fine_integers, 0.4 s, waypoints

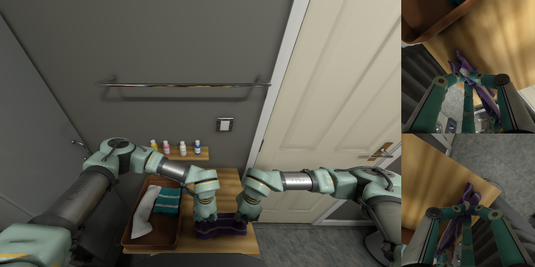R 370 -179 107, 0 0 -100, -100 1 0, 6, tips 0 -13 144, 5 5 145, -12 4 146. L 372 -16 106, 0 0 -100, 100 -1 0, 6, tips 0 12 143, 6 -6 145, -12 -6 146. Base. Head 0 35. Camera 115 -2 709, 82 0 -58, 0 -100 0
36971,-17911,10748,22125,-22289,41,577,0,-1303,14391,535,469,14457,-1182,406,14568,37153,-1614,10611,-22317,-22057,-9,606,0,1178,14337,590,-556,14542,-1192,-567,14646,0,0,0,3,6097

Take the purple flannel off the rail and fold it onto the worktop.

44714,-18091,4373,22136,-22296,108,20,0,-309,13914,-939,-540,13316,893,-481,13272,44727,-1576,4229,-22332,-22074,-5,0,0,217,13904,-1023,636,13315,891,518,13335,3,3,0,-21,6098
